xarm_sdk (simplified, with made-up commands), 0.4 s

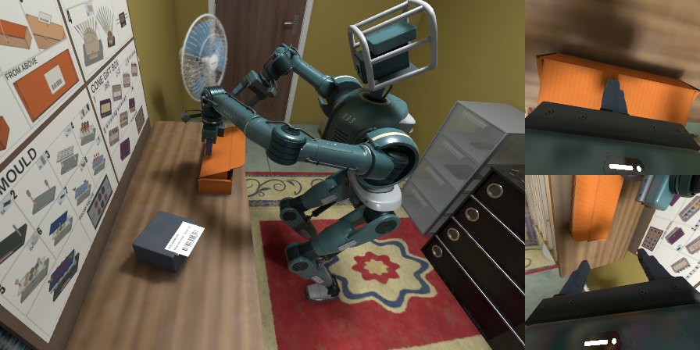R 471 -132 210, 68 0 -74, 64 50 59, 85. L 572 21 85, 10 -1 -100, -2 -100 1, 0. Base. Camera 485 792 634, -12 -76 -64, -99 6 11
right.set_servo_cartesian([471.0, -131.9, 209.7, 141.5, 19.6, 113.1])
right.set_gripper_position(659)
left.set_servo_cartesian([571.9, 21.3, 85.2, 179.7, -5.6, -1.1])
left.set_gripper_position(0)
base.move(0.0, 0.0, 0.0)

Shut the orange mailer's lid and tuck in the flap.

right.set_servo_cartesian([469.4, -129.1, 210.8, 140.9, 18.6, 112.1])
left.set_servo_cartesian([583.1, 22.4, 100.2, 179.2, -5.6, -0.9])
left.set_gripper_position(131)
base.move(0.1, 0.0, 0.0)
